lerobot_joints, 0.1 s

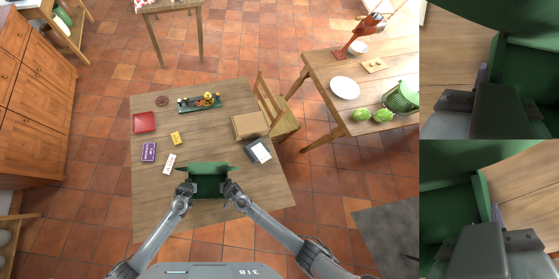R joints -5 20 -51 84 6 -58 48, 300 -103 20, 25 0 -97, 1 -100 0, 14. L joints -17 6 -31 85 18 -54 15, 299 117 19, 24 0 -97, 1 -100 0, 13. Torso joints 659. Base. Head 0 69. Camera 216 0 986, 36 0 -93, 0 -100 0
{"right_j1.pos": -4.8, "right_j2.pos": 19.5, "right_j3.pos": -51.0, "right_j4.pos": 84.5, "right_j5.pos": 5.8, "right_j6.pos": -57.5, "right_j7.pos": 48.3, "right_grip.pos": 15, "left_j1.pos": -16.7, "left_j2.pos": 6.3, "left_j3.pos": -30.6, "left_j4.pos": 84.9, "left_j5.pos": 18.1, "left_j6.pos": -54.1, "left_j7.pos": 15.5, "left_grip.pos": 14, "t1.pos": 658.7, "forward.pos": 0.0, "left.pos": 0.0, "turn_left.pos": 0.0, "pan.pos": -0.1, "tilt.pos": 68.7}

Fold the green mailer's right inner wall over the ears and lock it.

{"right_j1.pos": -4.5, "right_j2.pos": 19.3, "right_j3.pos": -51.6, "right_j4.pos": 82.6, "right_j5.pos": 6.2, "right_j6.pos": -55.3, "right_j7.pos": 48.2, "right_grip.pos": 31, "left_j1.pos": -16.9, "left_j2.pos": 6.4, "left_j3.pos": -30.8, "left_j4.pos": 84.6, "left_j5.pos": 18.4, "left_j6.pos": -52.6, "left_j7.pos": 15.6, "left_grip.pos": 30, "t1.pos": 657.4, "forward.pos": 0.1, "left.pos": 0.0, "turn_left.pos": 0.0, "pan.pos": 0.1, "tilt.pos": 68.7}
